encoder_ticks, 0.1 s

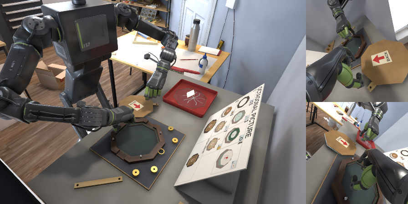R joints 53 47 -62 91 112 -63 -67, 449 -127 66, -1 25 -97, -5 97 25, 26, tips 16 18 106, 16 76 107, 7 44 74, -10 40 66, -21 39 59. L joints 51 46 -61 112 80 -56 -21, 417 70 81, 2 -12 -99, -26 96 -12, 26, tips 17 -19 106, 16 -76 108, 6 -44 74, -10 -40 66, -22 -39 60. Torso joints 462. Base. Camera 879 -453 632, -50 59 -64, 74 67 4
2651,2587,1342,3087,3319,1329,1287,26,16,18,106,16,76,107,7,44,74,-10,40,66,-21,39,59,2626,2570,1349,3324,2957,1409,1815,26,17,-19,106,16,-76,108,6,-44,74,-10,-40,66,-22,-39,60,462,0,0,2048

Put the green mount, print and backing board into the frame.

2633,2621,1304,3248,3245,1445,1433,26,16,19,106,16,76,107,7,44,74,-10,40,66,-21,40,59,2565,2640,1375,3355,3089,1441,1629,26,16,-19,106,16,-76,108,6,-44,74,-10,-40,66,-21,-39,59,461,0,0,2048
